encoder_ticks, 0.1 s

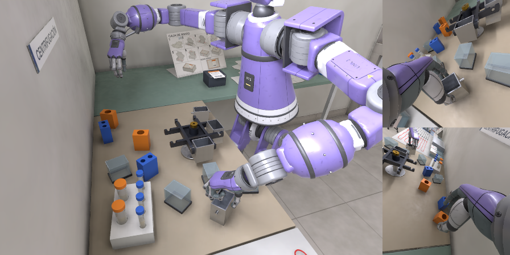R joints 97 86 -86 88 119 -66 -55, 410 -432 251, 0 0 -100, 64 77 0, 51, tips 15 14 124, 24 80 125, 7 80 126, -10 40 66. L joints 85 72 -105 101 114 -36 -59, 389 272 74, 0 0 -100, -41 91 0, 52, tips 15 -13 124, 24 -80 126, 6 -80 125, -10 -40 66. Torso joints 525. Base. Camera 733 610 657, -46 -68 -56, -83 56 0
3152,3031,1064,3052,3405,1296,1425,51,15,14,124,24,80,125,7,80,126,-10,40,66,3017,2872,858,3194,3350,1643,1380,52,15,-13,124,24,-80,126,6,-80,125,-10,-40,66,525,0,0,2048

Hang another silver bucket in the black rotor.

3152,3031,1064,3052,3405,1296,1425,51,15,13,124,24,80,125,7,80,126,-10,40,66,3012,2870,858,3191,3351,1647,1376,44,15,-18,124,24,-75,126,6,-75,125,-10,-40,66,525,0,0,2048
